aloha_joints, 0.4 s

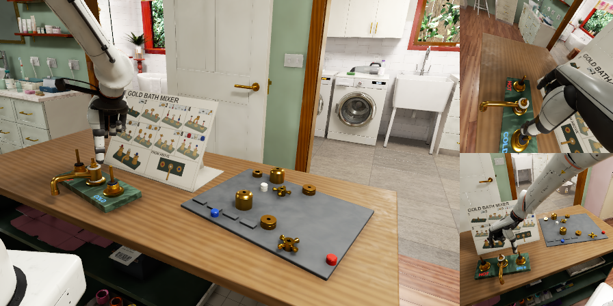R joints 5 17 116 52 35 -90, 623 81 142, -4 14 -99, 87 48 4, 77, tips 22 -1 177, 22 132 178, 9 61 105, -14 57 94, -30 55 84. Torso joints 547. Base. Camera -191 -369 464, 93 6 -36, 8 -100 2
[0.082, 0.295, 2.026, 0.905, 0.617, -1.567, 0.56, 0.022, -0.001, 0.177, 0.022, 0.132, 0.178, 0.009, 0.061, 0.105, -0.014, 0.057, 0.094, -0.030, 0.055, 0.084, 0.547, 0.000, 0.000, 0.000]

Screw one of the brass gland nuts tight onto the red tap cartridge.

[0.252, 0.257, 2.078, 0.888, 0.660, -1.662, 0.37, 0.022, 0.017, 0.177, 0.022, 0.113, 0.178, 0.009, 0.062, 0.105, -0.015, 0.057, 0.093, -0.030, 0.056, 0.084, 0.547, 0.000, 0.000, 0.000]
